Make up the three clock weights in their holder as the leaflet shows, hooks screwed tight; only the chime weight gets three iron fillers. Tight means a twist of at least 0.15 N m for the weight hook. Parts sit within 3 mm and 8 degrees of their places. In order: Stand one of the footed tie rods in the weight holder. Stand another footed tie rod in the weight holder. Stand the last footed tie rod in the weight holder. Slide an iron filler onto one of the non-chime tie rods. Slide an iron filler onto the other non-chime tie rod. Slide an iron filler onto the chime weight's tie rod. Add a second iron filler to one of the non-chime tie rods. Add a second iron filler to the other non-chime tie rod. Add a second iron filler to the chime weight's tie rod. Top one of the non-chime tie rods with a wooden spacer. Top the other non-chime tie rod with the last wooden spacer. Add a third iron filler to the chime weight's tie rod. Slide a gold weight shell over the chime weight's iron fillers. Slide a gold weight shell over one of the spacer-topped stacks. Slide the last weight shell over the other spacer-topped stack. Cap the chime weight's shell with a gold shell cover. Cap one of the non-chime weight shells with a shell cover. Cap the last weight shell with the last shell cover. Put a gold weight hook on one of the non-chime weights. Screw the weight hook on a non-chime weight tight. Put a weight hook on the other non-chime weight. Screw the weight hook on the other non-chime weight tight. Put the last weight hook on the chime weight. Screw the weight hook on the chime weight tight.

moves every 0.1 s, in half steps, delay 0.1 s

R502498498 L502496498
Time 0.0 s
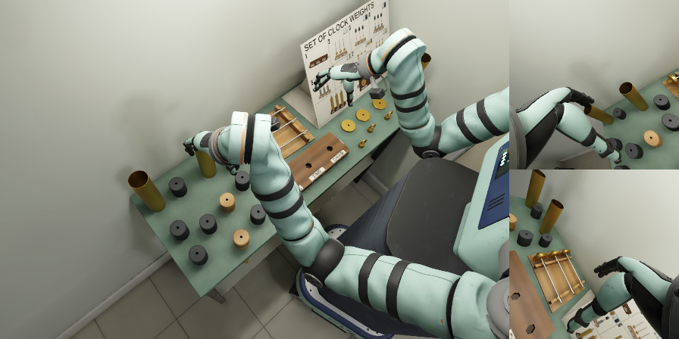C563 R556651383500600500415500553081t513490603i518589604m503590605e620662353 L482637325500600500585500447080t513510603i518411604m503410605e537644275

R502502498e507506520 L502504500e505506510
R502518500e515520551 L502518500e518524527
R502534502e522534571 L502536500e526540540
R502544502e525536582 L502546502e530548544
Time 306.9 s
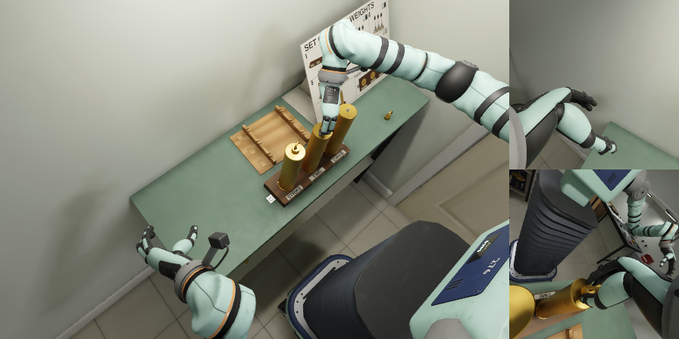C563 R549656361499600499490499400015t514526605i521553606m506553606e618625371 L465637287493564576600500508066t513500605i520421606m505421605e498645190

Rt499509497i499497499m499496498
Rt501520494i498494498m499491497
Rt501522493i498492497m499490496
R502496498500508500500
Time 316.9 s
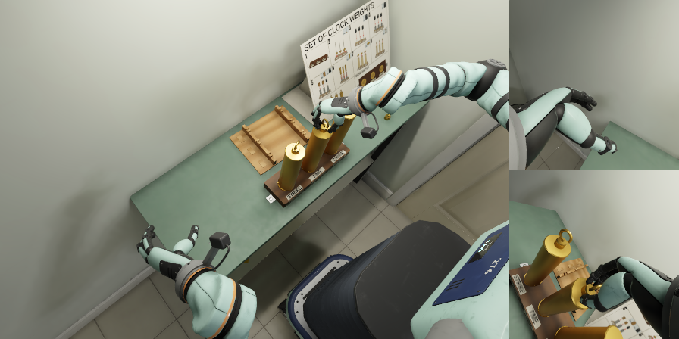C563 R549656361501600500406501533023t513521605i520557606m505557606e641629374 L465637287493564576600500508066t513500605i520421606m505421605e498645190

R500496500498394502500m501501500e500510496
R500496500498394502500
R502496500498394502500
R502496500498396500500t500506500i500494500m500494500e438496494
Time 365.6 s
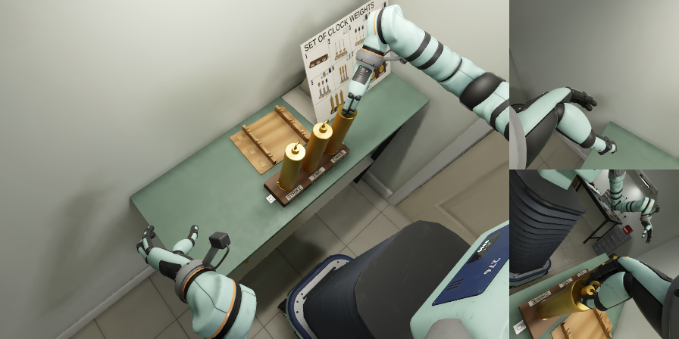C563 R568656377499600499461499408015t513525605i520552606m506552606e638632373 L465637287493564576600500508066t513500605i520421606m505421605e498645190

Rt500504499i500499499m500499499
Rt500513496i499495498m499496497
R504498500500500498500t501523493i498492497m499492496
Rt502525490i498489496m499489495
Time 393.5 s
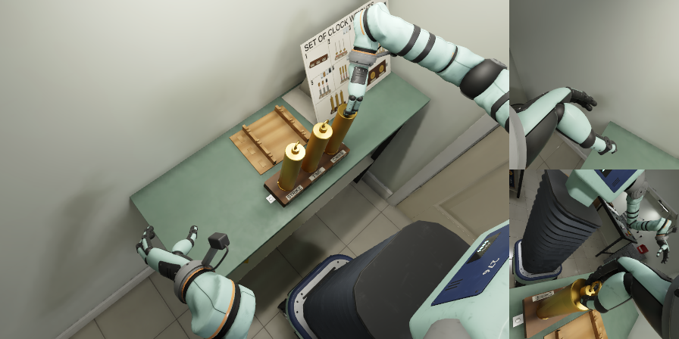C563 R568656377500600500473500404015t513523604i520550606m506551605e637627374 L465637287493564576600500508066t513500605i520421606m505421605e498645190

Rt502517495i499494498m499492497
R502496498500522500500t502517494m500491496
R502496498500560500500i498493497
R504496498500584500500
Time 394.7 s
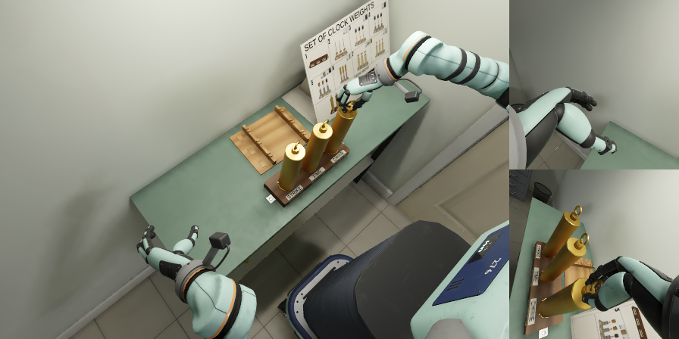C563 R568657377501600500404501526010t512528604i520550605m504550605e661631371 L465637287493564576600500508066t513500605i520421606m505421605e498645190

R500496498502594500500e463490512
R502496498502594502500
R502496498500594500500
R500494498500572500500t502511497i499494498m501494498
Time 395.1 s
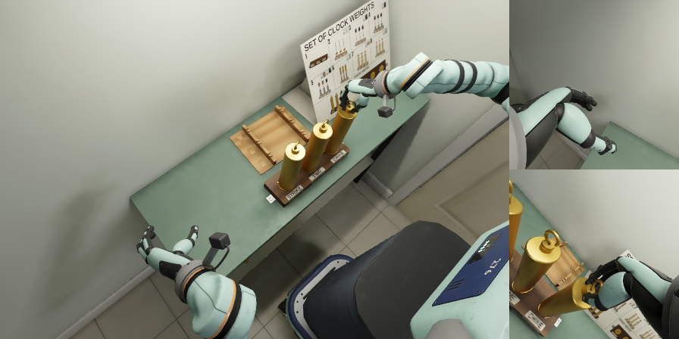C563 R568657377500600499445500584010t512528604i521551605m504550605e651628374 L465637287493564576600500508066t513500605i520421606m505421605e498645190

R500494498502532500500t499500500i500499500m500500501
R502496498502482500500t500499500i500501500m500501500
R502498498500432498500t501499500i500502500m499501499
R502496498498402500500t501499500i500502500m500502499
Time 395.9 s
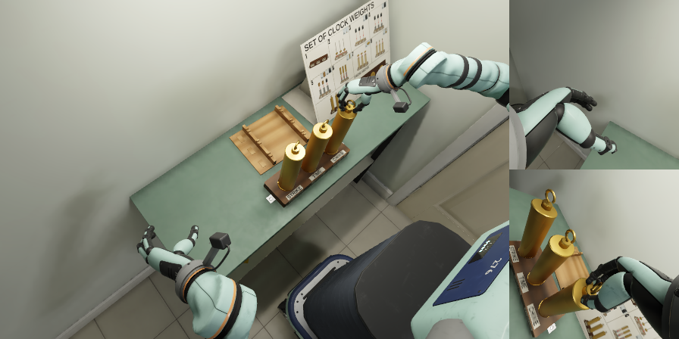C563 R568657377501600500403501525023t512521604i520557605m504557605e661631371 L465637287493564577600500508066t513500605i520421606m505421605e498645190

R500498500498392500500
R500498498498390502500t501506500i500495500m500495500
R502496498498392500500t500506500m500495500e429494510
R502496498500392500500i500495500m500495500
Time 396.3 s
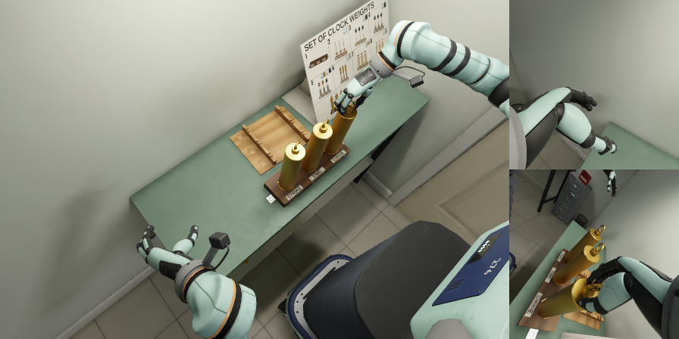C563 R568657377500600500411500454025t513520604i520558605m505558605e655632372 L465637287493564576600500508066t513500605i520421606m505421605e498645190

R500496496500392500500t500504500i500494500m500495500
R500496496500416498500t500504500i500495500m500495500
R500496498500460498500t500499500i500494500m500495500
R502496498t500502499i500498499m500499499
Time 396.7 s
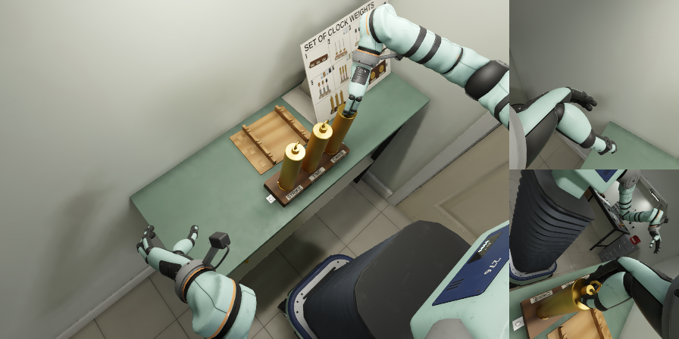C563 R568656377499600500466499406015t513525605i520551606m505552606e639627374 L465637287493564576600500508066t513500605i520421606m505421605e498645190

Rt500511497i499494498m500496498
Rt501521493i498491496m500493496
Rt502526490i497488496m499489495
R502496498500506500500i497488495
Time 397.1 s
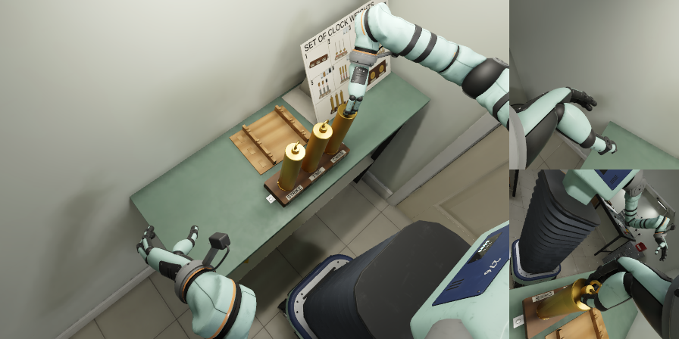C563 R568657377500600500470500405012t513526604i521550605m505551605e638626374 L465637287493564576600500508066t513500605i520421606m505421605e498645190

R502496496502546500500
R502496498502588500500
R502496500500604500500e575528490
R502496498500606500500
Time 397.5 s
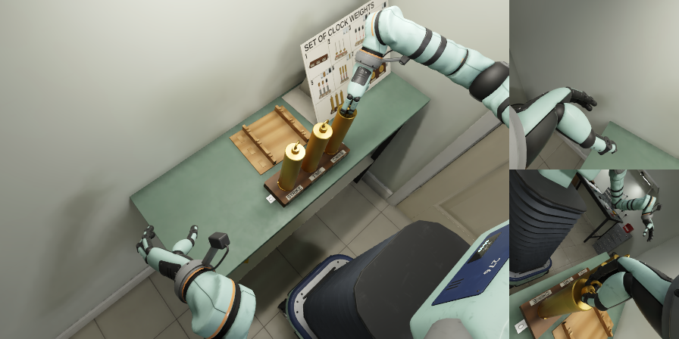C563 R568657377501600500431501427011t513527604i520549605m504550605e650631373 L465637287493564576600500508066t513500605i520421606m505421605e498645190

R502496498500606502500
R502496500500608502500e553498491
R502496498500608500500
R502496498500608500500e508488502
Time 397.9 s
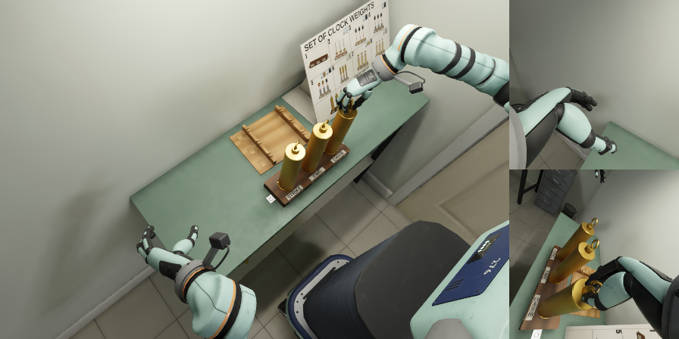C563 R568657377501600500400501501010t513527604i520549605m504551605e662630372 L465637287493564576600500508066t513500605i520421606m505421605e498645190

R502496498500608500500
R502496498500608500500
R502496498500608500500
R502494498502600500500t502517494i498491497m501491496
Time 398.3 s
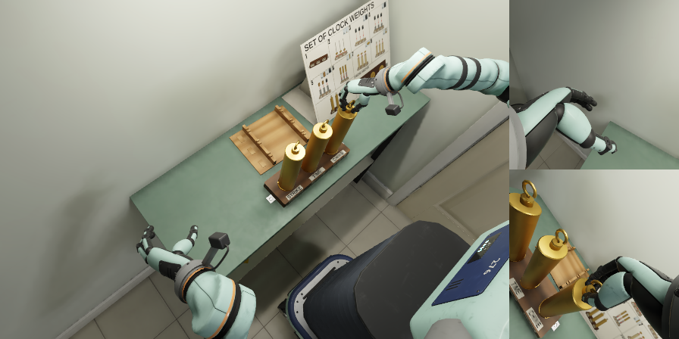C563 R568657377500600499426501567010t512527604i520550605m504551605e657628373 L465637287493564576600500508066t513500605i520421606m505421605e498645190

R502494500504560500500t501506498i499497499m500497499e450488507
R502494500502512498500t500499500i500501500m500501500
R504496498500462498500t500499500
R504496498500422498500t500499500i500501500m500502500
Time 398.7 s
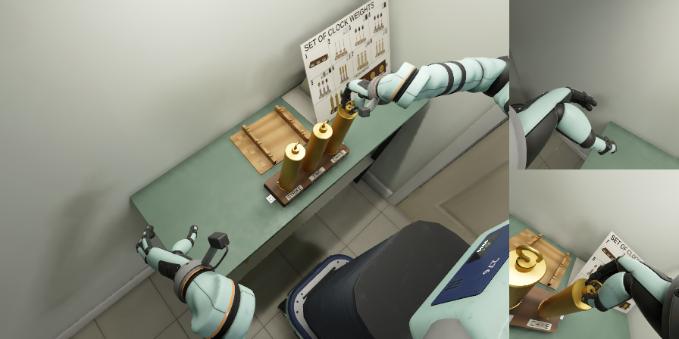C563 R567657377500600500463500593013t512526604i520551606m504552606e648625375 L465637287493564576600500508066t513500605i520421606m505421605e498645190

R504496500500406500500t500498500i500502500m500502500
R504498500500402500500t500495500i500506500m500505500
R502498500500402500500t500494500i500508499m500506499e535514488
R500498500498402502500t500496500m501504499
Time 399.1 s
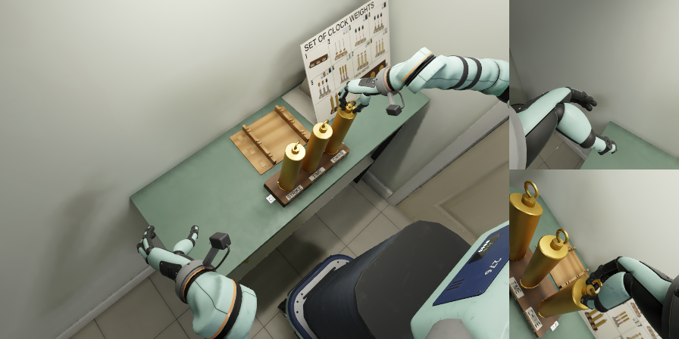C563 R568656377501600501409501542021t512522604i520556606m504556606e661629372 L465637287493564577600500508066t513500605i520421606m505421605e498645190

R502498500498402502500i500502500m501502500
R502498500500404500500e472510504
R500498498500404500500
R500496498498402500500t501504500i500497500m501497500
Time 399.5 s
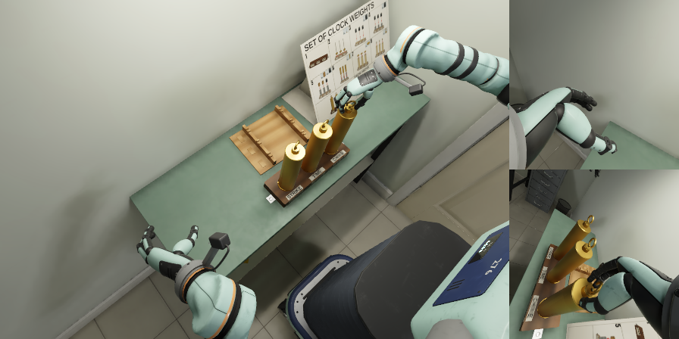C563 R568657377500600501405501469028t512519604i520560605m505559605e657631373 L465637287493564576600500508066t513500605i520421606m505421605e498645190

R502496498498402500500t501505500i500494500m501495500
R502498496500404500500t500505500m500495500
R502496498502404498500t500504500i500494500m500495500
R500496498502410498500t500499500i500494500m500495500
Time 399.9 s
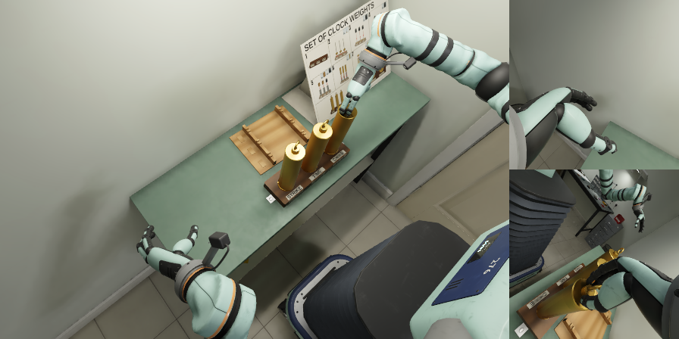C563 R568657377499600500451499413018t513524605i520554606m505555605e641627375 L465637287493564576600500508066t513500605i520421606m505421605e498645190

R500496498500444498500i500494500m500495500
R502496498500480498500i500494500m500494500
Rt500505499i499497499m500498499
Rt501515496i498493497m499495497
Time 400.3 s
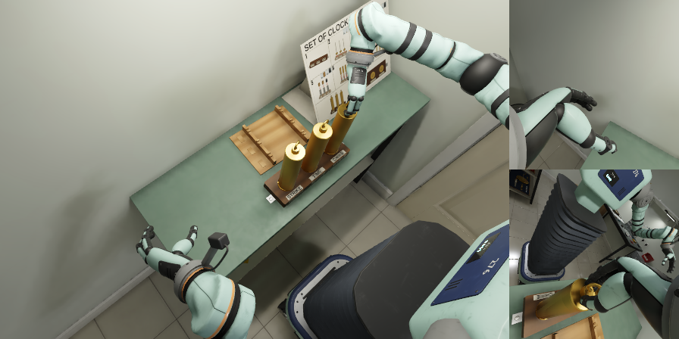C563 R567656377500600499484499401015t513522605i521549606m506550606e635624375 L465637287493564576600500508066t513500605i520421606m505421605e498645190

R504498502502508500500t502523492i498490495m499492494
R502498500502542500500t502518494i498492496m499493496e528520498
R502496498500578498500t502516495m500493497
R504496498500594500500t502516495i498491497
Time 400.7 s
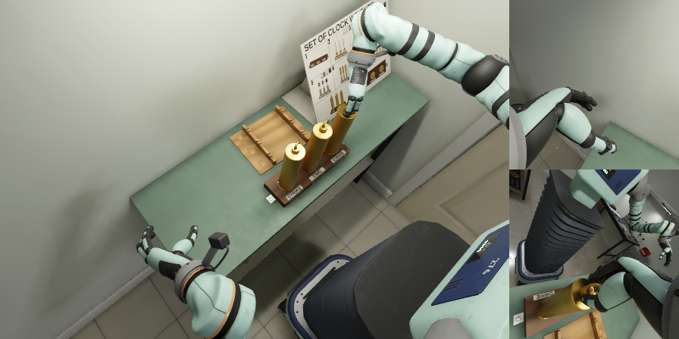C563 R568657377500600500462500408011t512526604i520549605m505550604e642627375 L465637287493564576600500508066t513500605i520421606m505421605e498645190

R504496498500596502500t503519493i498490496m500491496e573526490
R504496498500596502500t503521492i498488496m500490495
R502496498500598500500t504522492m500489495
R502496498500598500500e550496493
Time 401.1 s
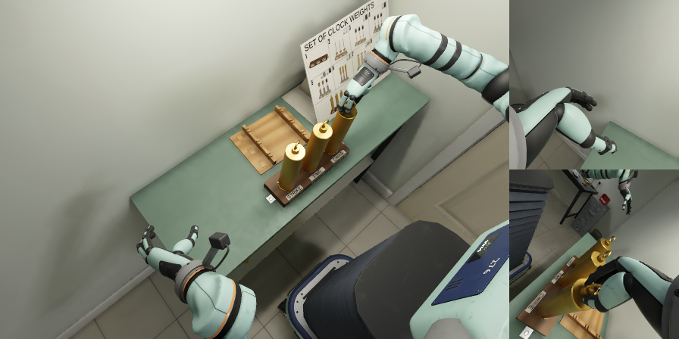C563 R568657377501600500409501458011t511526604i521549605m505550605e657630373 L465637287493564576600500508066t513500605i520421606m505421605e498645190

R504496496500596502500
R504496496500596502500e516488499
R502496496500596500500
R502496496500598500500
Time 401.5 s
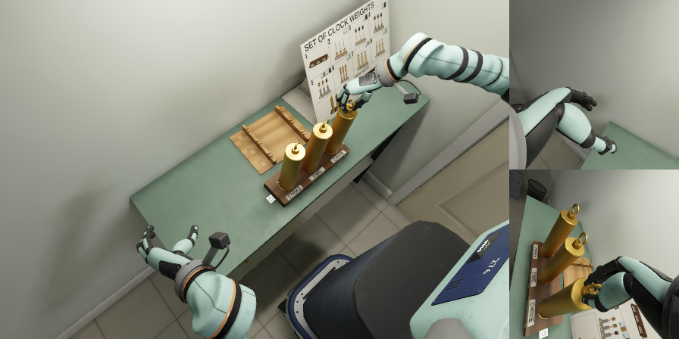C563 R568657377500600500402500522011t511526604i522548605m506550605e662628372 L465637287493564576600500508066t513500605i520421606m505421605e498645190

R502496496500598500500
R502496496500598500500t506521492i496488495m499488494
R502496496500590500500t505516494i497491496m499491495
R500494498502554498500t502506499i499497499m499497499e450490507
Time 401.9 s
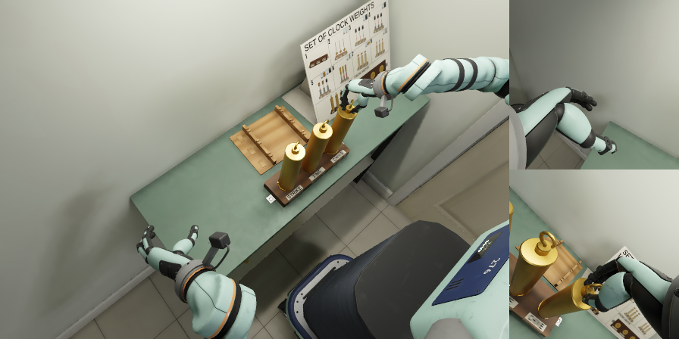C563 R568657377499600499451500587011t511526604i521549605m506551605e650624375 L465637287493564576600500508066t513500605i520421606m505421605e498645190

R500494498502514498500t500499500i501500500m500501500
R502494498500480498500t500499500i500501500
R504496498500462498500t500499500i500502500m501502500
R504496498500472500500t500498500i500502500m500502500
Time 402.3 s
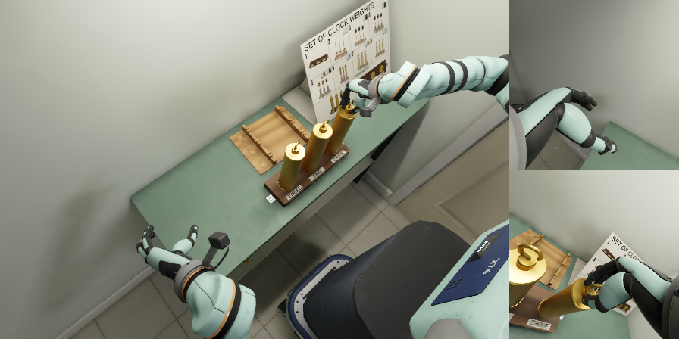C563 R568656377500600500458500591014t510525604i522550606m506553606e649624375 L465637287493564576600500508066t513500605i520421606m505421605e498645190

Rt501495500i500507500m500505500
R500498498500498500500t501494500i499509499m500507499
Rt502497500i498507499m500505499
Ri498503500m499502500
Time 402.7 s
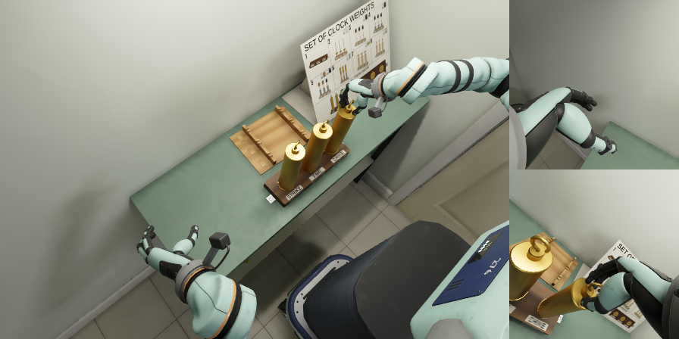C563 R568656377500600500447500585024t511521604i522557605m506558605e652626375 L465637287493564576600500508066t513500605i520421606m505421605e498645190

hold
hold
Ri500499500
R504498498
hold
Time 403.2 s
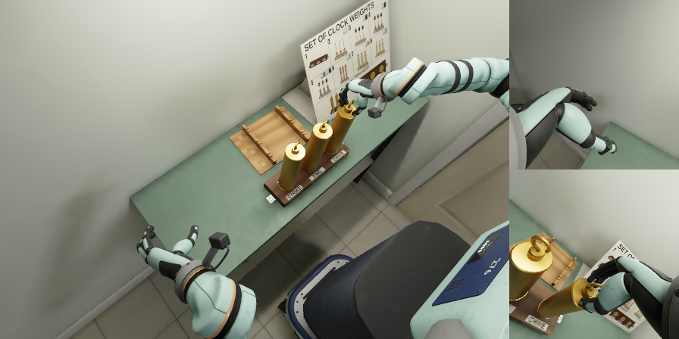C563 R568656377500600500447500585027t512520604i520559605m505560605e652626375 L465637287493564576600500508066t513500605i520421606m505421605e498645190

hold
hold
R502496500489496511500t501498500i500501500m500501500
R504492500481492521500
R506492500479490525500
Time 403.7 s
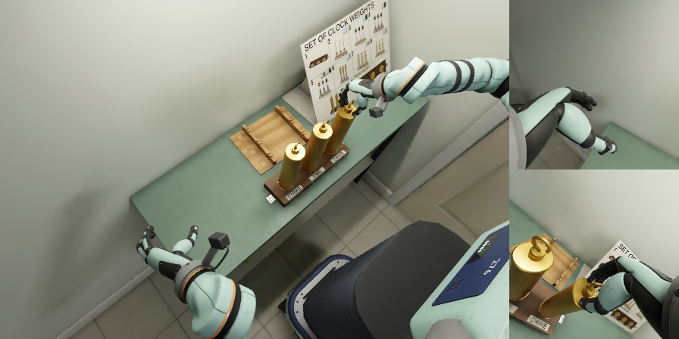C563 R568656377497600497446501584028t512519604i520559605m505560605e654626374 L465637287493564576600500508066t513500605i520421606m505421605e498645190

R506492502476490527500i500501500
R504494502476490527500
R502494500478490527500
R502494500478490527500
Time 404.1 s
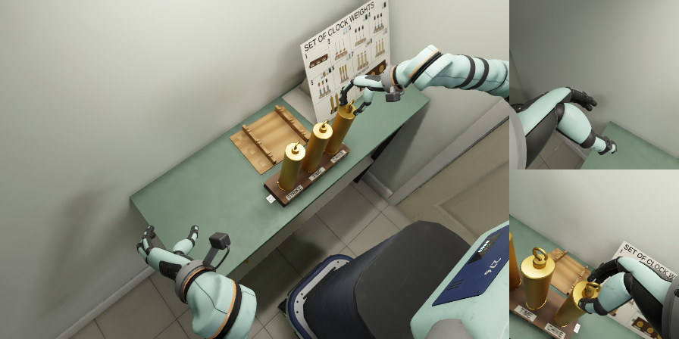C563 R568655377477594476438504578030t513518604i520561605m505561605e667630370 L465637287493564576600500508066t513500605i520421606m505421605e498645190

R504494500477490525500
R504496502477492525500e523530479
R504496502476492527500
R502496500478490527500
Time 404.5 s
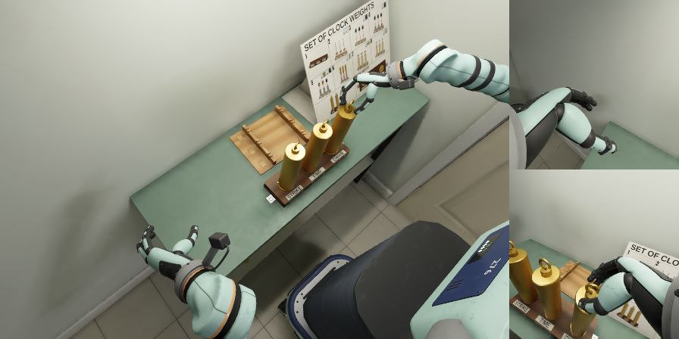C563 R568654377463584461432505574030t513518604i520561605m505561605e671634367 L465637287493564577600500508066t513500605i520421606m505421605e498645190

R502498500479490525500t500502500i500497500m500497500
R502498500477490525500t500508500i500491500m500491500
R502500500477490525500t500505500i500495500m500496500
R502500500479490525500t500509498i499496499m500496498
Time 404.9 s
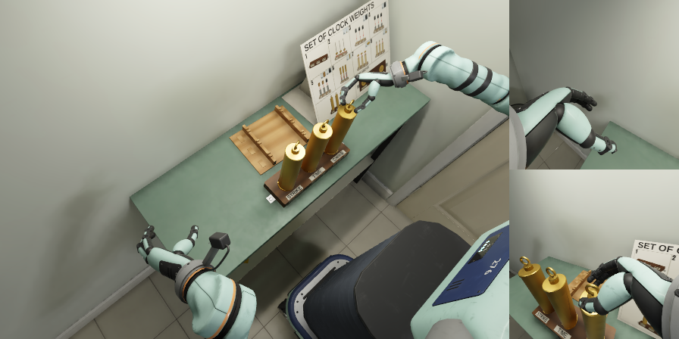C563 R567653377452567444426503567025t513520604i520557606m505557606e674641363 L465637287493564576600500508066t513500605i520421606m505421605e498645190

R502498502481492525500t499500500i500497500m500497500
R502498500487496515500t500502500i500495500m500496500
Rt500501501m500496501
hold
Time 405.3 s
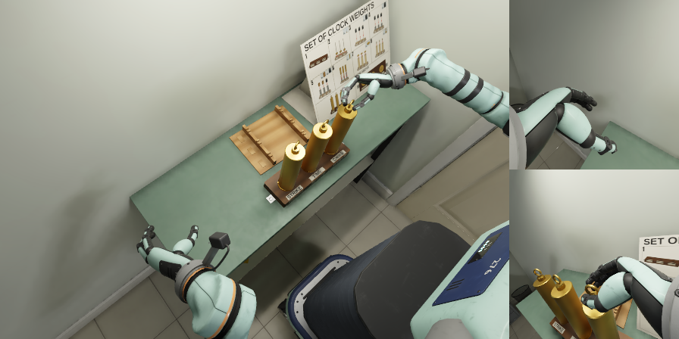C563 R567653377446550432422500563014t513525604i520551605m505552605e673648358 L465637287493564576600500508066t513500605i520421606m505421605e498645190

Rt500503501i500496500m500496500
Rt500504500i500495500m500495500
Rt500505500i500495500m500495500
Rt500505500i500499500m500499500
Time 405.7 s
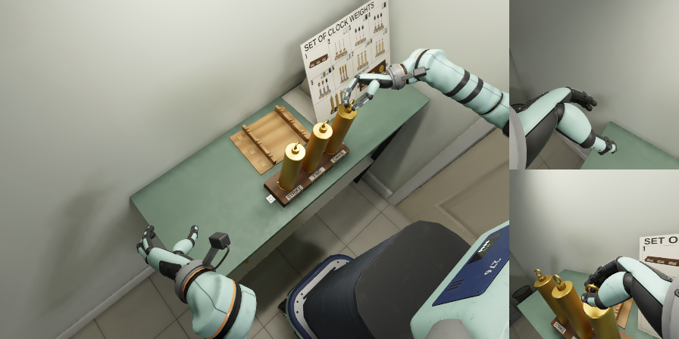C563 R567653377446550433422500563007t513528605i520548606m505548606e673648358 L465637287493564576600500508066t513500605i520421606m505421605e498645190

R502498498t500505500m500500499
Rt500505500
Rt500508497i499494498m500494498
Rt502518491i497487495m499488494
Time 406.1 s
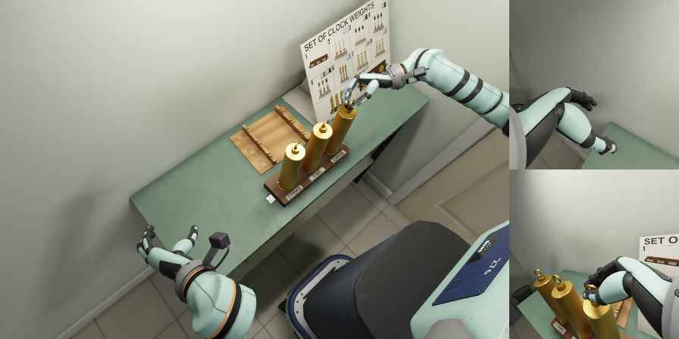C563 R567653377446550433422500563002t513533605i520547606m505548606e673648358 L465637287493564576600500508066t513500605i520421606m505421605e498645190

R502498498500502500500t502520489i497486494m499487493
R502498496500516500500t503520490i496487494m499487493
R504500494500530500500t504520489i496487494
R504500494500534500500t505523487i496486493m499487492
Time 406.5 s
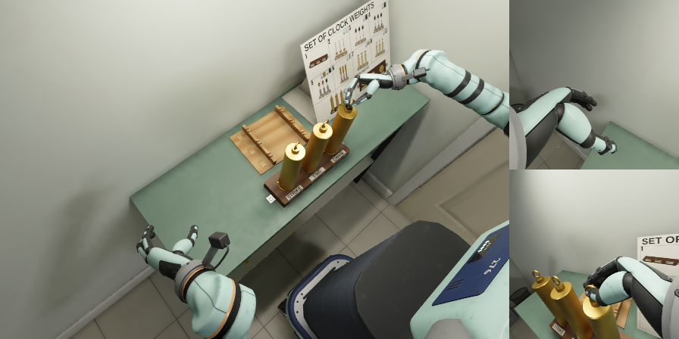C563 R567653377440550437428500569000t511537602i520545605m505545605e677648357 L465637287493564576600500508066t513500605i520421606m505421605e498645190

R504500494500536500500t505524486i497485493m499486492e521510481
R502500492500536500500m499486492
R502500492500536500500
R500500492500536500500
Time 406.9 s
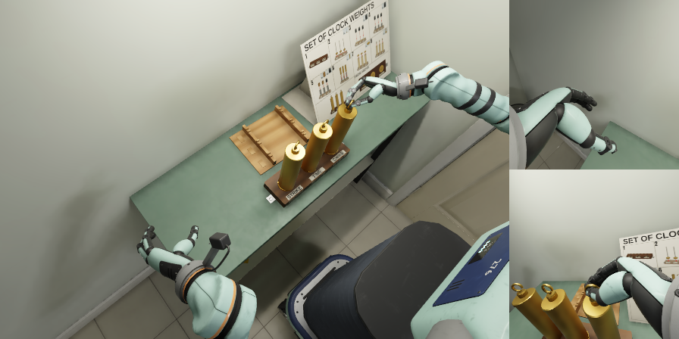C563 R568653377426550455449501586000t511538602i518545605m506545605e680651353 L465637287493564576600500508066t513500605i520421606m505421605e498645190

R500500492500536500500
R500502492500536500500
R500502492500536500500
R500502492500538500500
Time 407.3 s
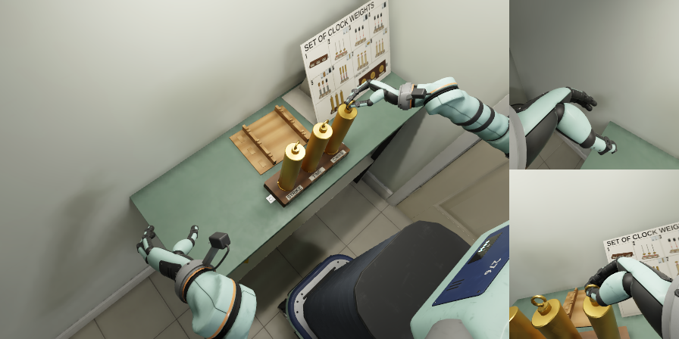C563 R567653377418550474470500595000t511538602i518545605m505545605e677659347 L465637287493564576600500508066t513500605i520421606m505421605e498645190

R498502494500538500500
R498502494500536500500
R498502494500536500500
R498502494500538500500
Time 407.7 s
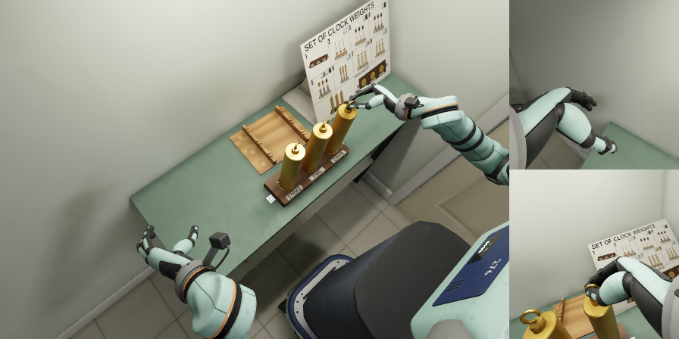C563 R567652377414550498498500600000t510538602i518545605m505545605e667670338 L465637287493564576600500508066t513500605i520421606m505421605e498645190

R496502494500538500500
R496502496500538500500
R496502496500538500500
R496502496500536500500e440514463
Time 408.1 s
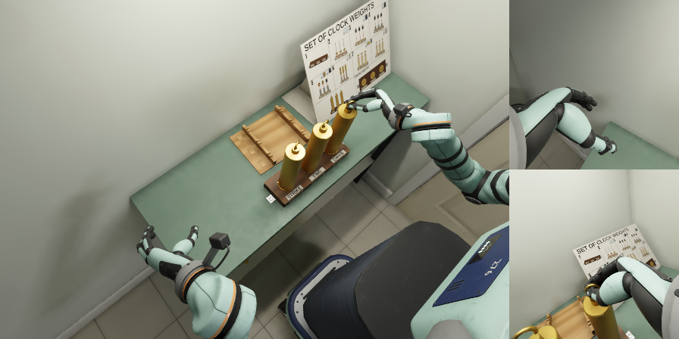C563 R567652377417550525529500596000t510538602i518545605m505545605e650679325 L465637287493564576600500508066t513500605i520421606m505421605e498645190

R496502498500534500500e451506477
R498502498500522500500
R498502500
hold
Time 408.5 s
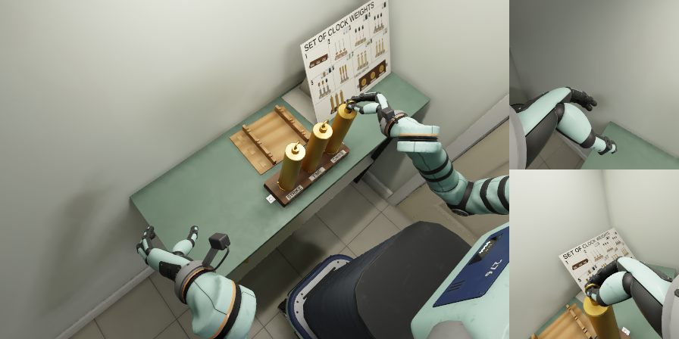C563 R567652376423550540546500589000t510538602i518545605m505545605e643680322 L465637287493564577600500508066t513500605i520421606m505421605e498645190

hold
R500502500500518500500
R498502500500534500500e449502473
R496502500500538500500
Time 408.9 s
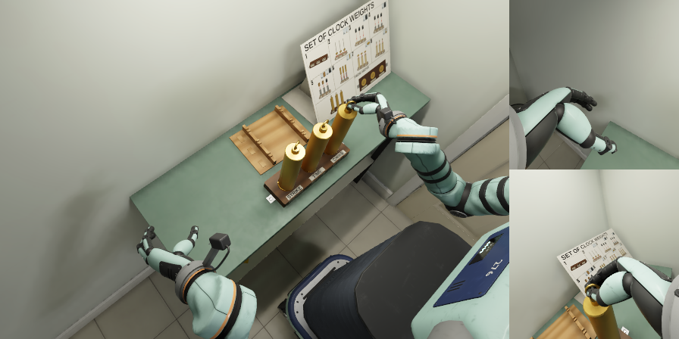C563 R567652377427550547554500584000t510538602i518545605m505545605e638680318 L465637287493564576600500508066t513500605i520421606m505421605e498645190

R498502502500538500500
R498502502500538500500e447494479
R498502502500536500500e456490495
R500502504500522500500
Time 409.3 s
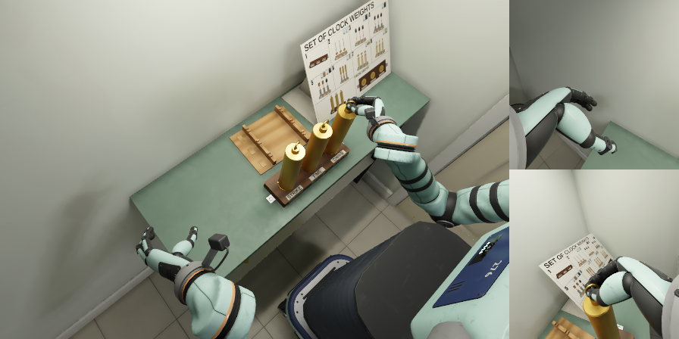C563 R567652377443550565575500566000t509538602i518545605m505545605e626679314 L465637287493564577600500508066t513500605i520421606m505421605e498645190

hold
R502504504500504500500
hold
hold
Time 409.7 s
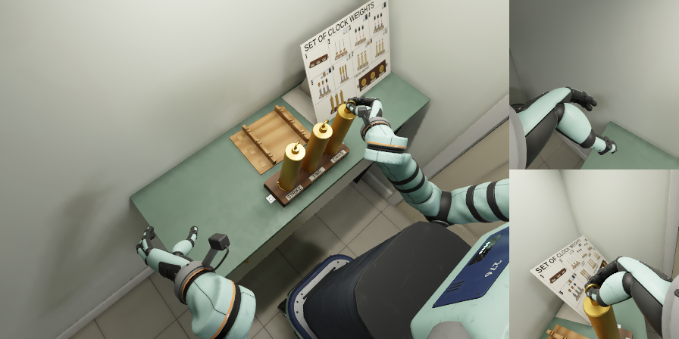C563 R567652377447550568579500562000t509538602i518545605m505545605e625679314 L465637287493564577600500508066t513500605i520421606m505421605e498645190

Rt507523488e502500506
Rt506514494i499492496m500493496
Rt504494501i502509501m500507500
Rt504479502i502516500m500516500
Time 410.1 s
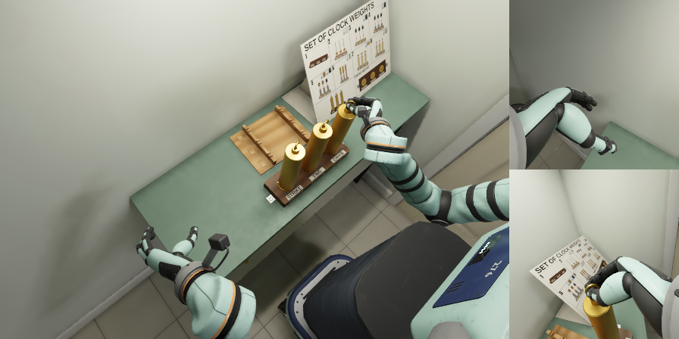C563 R567652377447550568579500562000t509537602i518545605m506546605e625679315 L465637287493564577600500508066t513500605i520421606m505421605e498645190

Rt503476502m500515500
Rt502476501i501512499m500513500
Rt501489500i500506500m500506500
Rt500498500
